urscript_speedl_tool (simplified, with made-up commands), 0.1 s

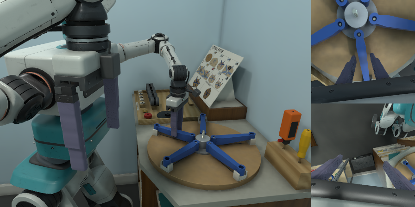R -104 227 368, 0 100 0, 22 0 98, 128. L 93 503 888, 1 100 0, -48 0 -88, 44. Base. Camera 1350, 0 39 92, 100 0 0

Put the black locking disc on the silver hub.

right: speedl(in_tool([0.000, 0.000, 0.000, 0.00, 0.00, 0.00]), a=5)
right: rq_move(0)
left: speedl(in_tool([-0.001, -0.007, -0.084, 0.00, 0.00, 0.00]), a=5)
left: rq_move(167)
set_base([0.000, 0.000, 0.00])
